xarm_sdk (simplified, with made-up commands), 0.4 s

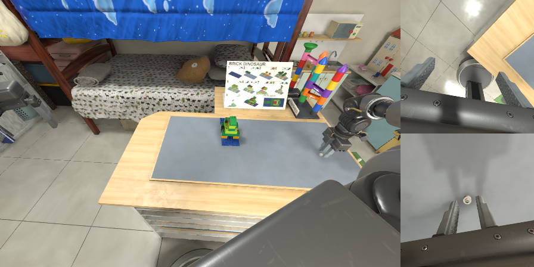R 273 -794 36, 0 0 -100, -88 47 0, 31. L 592 259 360, 0 0 -100, 0 -100 0, 110. Base. Head -26 46. Camera 123 -35 649, 63 -30 -72, -44 -90 0
right.set_servo_cartesian([272.7, -793.8, 36.4, 179.9, 0.2, -118.2])
right.set_gripper_position(243)
left.set_servo_cartesian([591.8, 258.5, 360.5, 180.0, 0.0, 0.0])
left.set_gripper_position(850)
base.move(0.0, 0.0, 0.0)
head.move(-25.8, 45.9)

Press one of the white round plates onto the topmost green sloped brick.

right.set_servo_cartesian([272.5, -793.8, 23.5, 180.0, 0.2, -118.2])
left.set_servo_cartesian([591.6, 258.7, 360.5, 180.0, 0.0, 0.0])
